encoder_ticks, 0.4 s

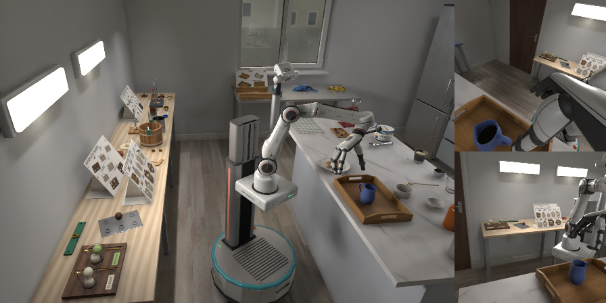R joints -46 11 87 -88 139 108, 490 201 373, 38 -15 -91, -35 -94 1, 136, tips 21 -12 176, 30 147 177, 6 148 178, -18 149 173, -39 143 148. Torso joints 472. Base. Camera 1215 -1221 1242, -69 55 -47, 61 79 1
1528,2171,3042,1047,3628,3273,136,21,-12,176,30,147,177,6,148,178,-18,149,173,-39,143,148,472,0,0,2048

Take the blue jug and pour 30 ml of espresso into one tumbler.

1546,2281,2923,1052,3596,3250,108,21,1,177,30,131,178,6,131,178,-18,134,173,-39,134,153,473,0,0,2048
